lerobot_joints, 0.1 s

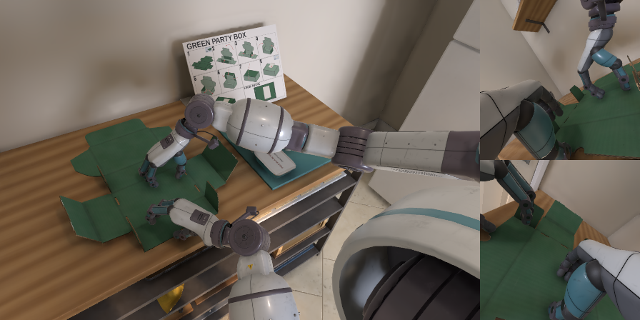R joints 58 9 -55 74 61 -66 -37, 700 175 884, 6 0 -100, 15 99 1, 55, tips 21 21 153, 30 96 155, 6 96 154. L joints -4 12 -18 125 -56 -67 62, 530 251 903, 49 35 -79, -65 -46 -61, 57, tips 20 -19 153, 30 -96 155, 6 -97 155. Torso joints 557. Base. Camera 64 425 1650, 54 -46 -71, -57 -82 9
{"right_j1.pos": 57.8, "right_j2.pos": 8.8, "right_j3.pos": -55.5, "right_j4.pos": 74.2, "right_j5.pos": 61.4, "right_j6.pos": -65.6, "right_j7.pos": -36.6, "right_grip.pos": 46, "right_thumb_x.pos": 20.9, "right_thumb_y.pos": 20.5, "right_thumb_z.pos": 153.2, "right_index_x.pos": 29.6, "right_index_y.pos": 95.6, "right_index_z.pos": 154.5, "right_middle_x.pos": 6.0, "right_middle_y.pos": 95.7, "right_middle_z.pos": 154.4, "left_j1.pos": -3.9, "left_j2.pos": 12.2, "left_j3.pos": -18.3, "left_j4.pos": 125.1, "left_j5.pos": -55.8, "left_j6.pos": -66.8, "left_j7.pos": 61.7, "left_grip.pos": 48, "left_thumb_x.pos": 19.6, "left_thumb_y.pos": -19.4, "left_thumb_z.pos": 153.2, "left_index_x.pos": 29.8, "left_index_y.pos": -96.5, "left_index_z.pos": 154.5, "left_middle_x.pos": 5.9, "left_middle_y.pos": -96.7, "left_middle_z.pos": 154.8, "t1.pos": 556.7, "forward.pos": 0.0, "left.pos": 0.0, "turn_left.pos": 0.0}

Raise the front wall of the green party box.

{"right_j1.pos": 57.7, "right_j2.pos": 8.9, "right_j3.pos": -55.6, "right_j4.pos": 74.0, "right_j5.pos": 61.0, "right_j6.pos": -65.3, "right_j7.pos": -36.5, "right_grip.pos": 51, "right_thumb_x.pos": 23.1, "right_thumb_y.pos": 16.9, "right_thumb_z.pos": 153.7, "right_index_x.pos": 29.7, "right_index_y.pos": 97.9, "right_index_z.pos": 154.7, "right_middle_x.pos": 6.0, "right_middle_y.pos": 95.7, "right_middle_z.pos": 154.4, "left_j1.pos": -3.2, "left_j2.pos": 12.2, "left_j3.pos": -18.3, "left_j4.pos": 125.5, "left_j5.pos": -55.7, "left_j6.pos": -67.1, "left_j7.pos": 61.2, "left_grip.pos": 50, "left_thumb_x.pos": 21.8, "left_thumb_y.pos": -16.6, "left_thumb_z.pos": 153.7, "left_index_x.pos": 29.9, "left_index_y.pos": -96.7, "left_index_z.pos": 154.8, "left_middle_x.pos": 5.9, "left_middle_y.pos": -97.0, "left_middle_z.pos": 155.3, "t1.pos": 555.0, "forward.pos": 0.0, "left.pos": 0.0, "turn_left.pos": 0.0}
